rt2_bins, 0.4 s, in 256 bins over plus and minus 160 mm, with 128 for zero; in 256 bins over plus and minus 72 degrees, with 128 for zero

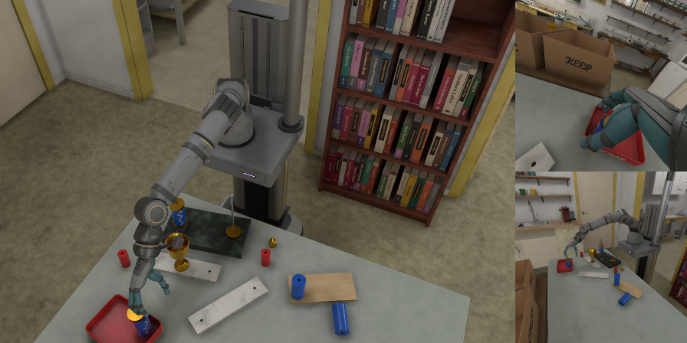R 704 115 929, 11 42 -90, 97 -26 0, 58, tips 13 4 105, 18 75 106, 3 74 105. Base. Camera 1100 560 1954, -63 -28 -73, -41 91 0

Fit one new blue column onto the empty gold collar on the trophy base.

0 84 184 125 128 128 140 73 128 128 128 127 128 128 128 128 128 128 128 128
